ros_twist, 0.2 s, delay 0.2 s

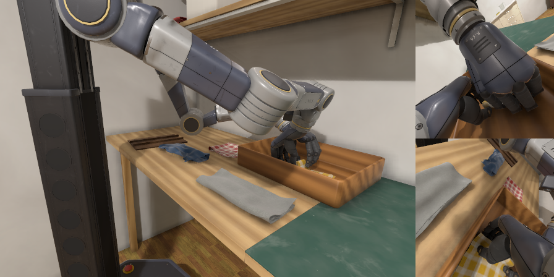R 512 19 794, 15 -20 -97, -58 78 -26, 15, tips 15 32 124, 21 62 125, 4 62 125, -13 62 122, -27 64 110. L 592 68 795, 16 -21 -96, -58 77 -26, 14, tips 15 -33 124, 21 -61 126, 4 -61 125, -13 -62 121, -27 -64 109. Base. Camera 241 -620 1070, 4 96 -27, 100 -3 1

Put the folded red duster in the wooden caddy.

right_twist: {linear: {x: 0.000, y: 0.000, z: 0.005}, angular: {x: 0.00, y: 0.00, z: 0.00}}
right_gripper: {position: 0.022}
right_thumb: {thumb_x: 0.000, thumb_y: 0.000, thumb_z: 0.000}
right_index: {index_x: 0.000, index_y: 0.000, index_z: 0.000}
right_middle: {middle_x: 0.000, middle_y: 0.000, middle_z: 0.000}
right_ring: {ring_x: 0.000, ring_y: 0.000, ring_z: 0.000}
right_little: {little_x: 0.000, little_y: 0.000, little_z: 0.000}
left_twist: {linear: {x: 0.000, y: -0.001, z: 0.007}, angular: {x: 0.00, y: 0.00, z: 0.00}}
left_gripper: {position: 0.022}
left_thumb: {thumb_x: 0.000, thumb_y: 0.000, thumb_z: 0.000}
left_index: {index_x: 0.000, index_y: 0.000, index_z: 0.000}
left_middle: {middle_x: 0.000, middle_y: 0.000, middle_z: 0.000}
left_ring: {ring_x: 0.000, ring_y: 0.000, ring_z: 0.000}
left_little: {little_x: 0.000, little_y: 0.000, little_z: 0.000}
cmd_vel: {linear: {x: 0.000, y: 0.000}, angular: {z: 0.00}}
